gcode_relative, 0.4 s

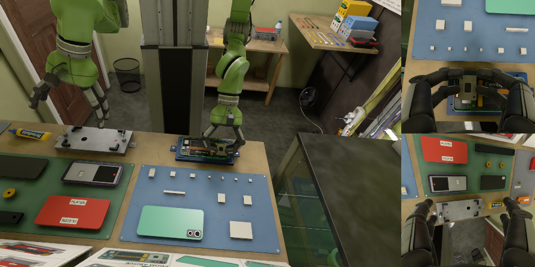R 355 -276 202, 6 -33 -94, -19 -93 31, 126, tips 18 -74 147, 18 74 147, -18 74 147, -18 -74 147. L 388 112 41, 48 -11 -87, -20 -98 1, 19, tips 18 20 129, 18 -15 128, -18 -22 131, -18 21 131. Base. Camera 797 -47 550, -69 15 -71, 14 99 7

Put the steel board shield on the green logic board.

T1 G91 G1 X-0.4 Y0.2 Z0.2
T2 G91 G1 X-20.8 Y3.2 Z-9.4 A0.0 B0.6 C-0.7 S19.2
